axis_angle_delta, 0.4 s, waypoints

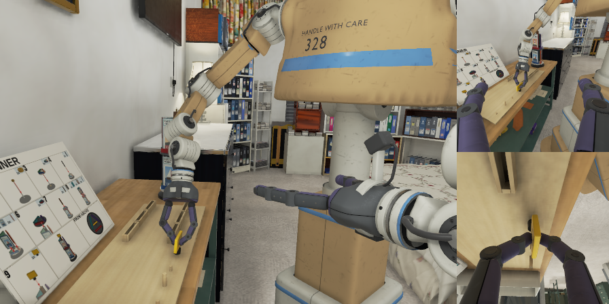R 369 -249 852, 28 31 -91, -74 68 0, 1, tips 0 -7 145, 0 11 146. L 382 136 1091, -26 -96 -7, -97 26 1, 126, tips 0 75 146, 0 -74 147. Base. Camera 769 410 1223, -64 -75 -18, -76 64 3

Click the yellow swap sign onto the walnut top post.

right position: -1.0 -4.3 4.0; rotation: 0.04 -0.01 -1.00 11.4; gripper: 0.0; thumb: 0.0 3.0 -2.1; index: 0.0 -4.4 -3.3
left position: 0.0 0.0 0.0
base: 0.0 0.0 0.0
